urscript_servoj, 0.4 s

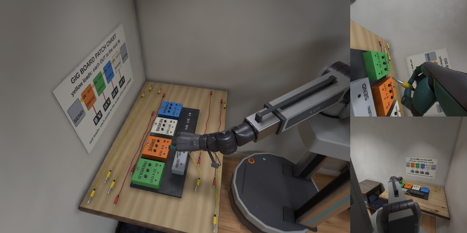R joints -44 80 74 -66 -44 40, 636 372 184, 54 -38 -75, 80 51 32, 0, tips 18 36 104, 20 59 104, 7 32 69, -8 28 64, -17 31 57. Torso joints 695. Base. Camera 463 849 902, 24 -65 -72, -94 -34 -1
servoj([-0.7660, 1.3946, 0.074, -1.1471, -0.7650, 0.6961])
rq_move(255)
set_thumb([0.018, 0.036, 0.104])
set_index([0.020, 0.059, 0.104])
set_middle([0.007, 0.032, 0.069])
set_ring([-0.008, 0.028, 0.064])
set_little([-0.017, 0.031, 0.057])
set_torso([0.695])
set_base([0.000, 0.000, 0.0000])

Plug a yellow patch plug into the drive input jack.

servoj([-0.7436, 1.3542, 0.091, -1.2855, -0.8033, 0.6282])
rq_move(254)
set_thumb([0.019, 0.048, 0.096])
set_index([0.021, 0.047, 0.097])
set_middle([0.007, 0.033, 0.069])
set_ring([-0.008, 0.029, 0.062])
set_little([-0.016, 0.031, 0.057])
